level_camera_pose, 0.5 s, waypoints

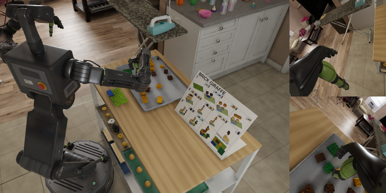R -76 997 1328, -1 100 1, -59 -1 81, 41, tips 15 19 124, 24 75 125, 6 76 125, -10 40 66, -21 39 60. L -599 735 1427, 0 100 0, -36 0 -93, 96, tips 15 12 123, 21 -106 124, 4 -106 125, -13 -107 122, -28 -104 102. Base. Camera 1070, 0 69 73, 100 0 0
R481749582499600501441499581041t500500500i500500500m500500500r500500500l500500500 L350684607500600500464500407096t500500500i500500500m500500500r500500500l500500500 B500500500

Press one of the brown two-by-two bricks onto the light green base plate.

R500749587501600500505500600043t500499500r500500501
